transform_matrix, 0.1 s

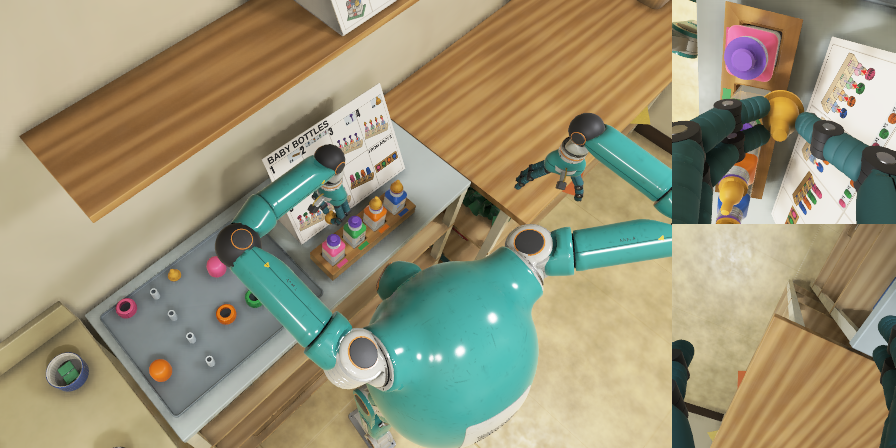R 150 -429 281, 0 0 -100, 75 66 0, 126, tips 0 -75 146, 12 74 147, -12 74 147. L 419 49 184, -2 -1 -100, 94 35 -2, 17, tips 0 17 146, 12 -18 146, -12 -17 147. Base. Camera -221 445 1453, 41 -27 -87, -52 -85 2
right matrix: -0.661 0.750 0.003 0.150 0.750 0.661 -0.005 -0.429 -0.006 -0.001 -1.000 0.281; gripper: 0.126; thumb: 0.000 -0.075 0.146; index: 0.012 0.074 0.147; middle: -0.012 0.074 0.147
left matrix: -0.351 0.936 -0.016 0.419 0.936 0.351 -0.012 0.049 -0.006 -0.019 -1.000 0.184; gripper: 0.017; thumb: 0.000 0.017 0.146; index: 0.012 -0.018 0.146; middle: -0.012 -0.017 0.147
base: 0.000 0.000 0.000

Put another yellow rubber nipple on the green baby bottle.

right matrix: -0.661 0.750 0.004 0.151 0.750 0.661 -0.004 -0.429 -0.006 0.000 -1.000 0.281
left matrix: -0.248 0.969 -0.018 0.400 0.969 0.247 -0.009 0.004 -0.005 -0.020 -1.000 0.183; gripper: 0.002; thumb: 0.000 0.013 0.144; index: 0.012 -0.015 0.145; middle: -0.012 -0.013 0.145
